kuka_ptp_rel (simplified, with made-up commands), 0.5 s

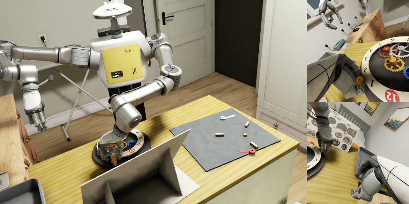R joints 108 107 -106 115 -92 51 -148, 522 -418 209, 0 1 -100, 100 0 0, 38, tips 14 23 134, 26 78 135, 7 78 136, -11 43 71. L joints 82 11 -61 57 104 -73 -55, 665 -159 61, 1 1 -100, 35 94 1, 33, tips 15 -26 134, 26 -75 136, 7 -75 136, -11 -43 71. Torso joints 676. Base. Camera 1544 -125 762, -86 17 -48, 25 96 -11

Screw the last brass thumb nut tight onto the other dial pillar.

R: PTP_REL {A1 -0.04, A2 0.02, A3 -0.03, A4 -0.05, A5 0.04, A6 -0.07, A7 -0.08}
R: GRIP(38.4)
L: PTP_REL {A1 -2.33, A2 6.44, A3 -5.16, A4 16.09, A5 -11.70, A6 13.24, A7 30.64}
L: GRIP(32.8)
